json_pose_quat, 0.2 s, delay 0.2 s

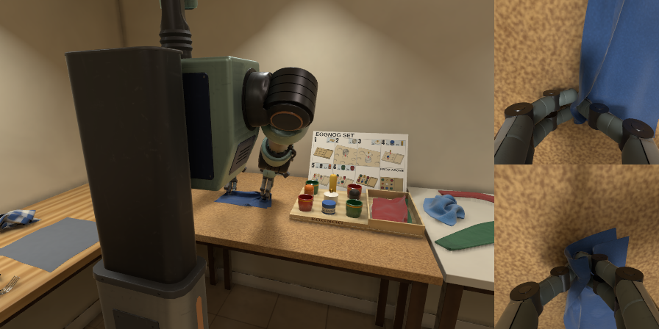R 622 -33 31, -3 16 -99, -100 6 4, 0, tips 0 -5 146, 12 7 148, -12 9 148. L 652 151 16, 5 0 -100, -100 -3 -5, 0, tips 0 9 143, 12 -7 145, -12 -10 146. Base. Camera -506 -352 510, 90 33 -28, 33 -94 -2
{"right": {"position": [0.622, -0.033, 0.031], "rotation": [0.043, -0.682, 0.726, 0.070], "gripper": 0.000, "thumb": [0.000, -0.005, 0.146], "index": [0.012, 0.007, 0.148], "middle": [-0.012, 0.009, 0.148]}, "left": {"position": [0.652, 0.151, 0.016], "rotation": [0.016, -0.717, 0.697, -0.020], "gripper": 0.000, "thumb": [0.000, 0.009, 0.143], "index": [0.012, -0.007, 0.145], "middle": [-0.012, -0.010, 0.146]}, "base": [0.000, 0.000, 0.000]}

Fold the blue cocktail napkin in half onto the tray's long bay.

{"right": {"thumb": [0.000, 0.005, 0.142], "index": [0.012, -0.001, 0.144], "middle": [-0.012, -0.002, 0.144]}, "left": {"position": [0.653, 0.152, 0.017], "thumb": [0.000, 0.005, 0.142], "index": [0.012, -0.004, 0.144], "middle": [-0.012, -0.004, 0.144]}}
